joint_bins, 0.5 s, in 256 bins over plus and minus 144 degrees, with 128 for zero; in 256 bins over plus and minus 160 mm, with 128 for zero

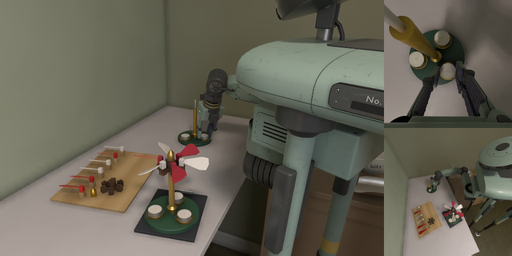R joints 86 94 -72 127 -95 91 61, 650 -173 900, 35 -13 -93, -35 -94 0, 34. Torso joints 590. Base. Camera -108 551 1362, 70 -60 -39, -65 -76 1

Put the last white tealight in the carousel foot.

128 128 128 128 128 128 128 163 128 128 128 128
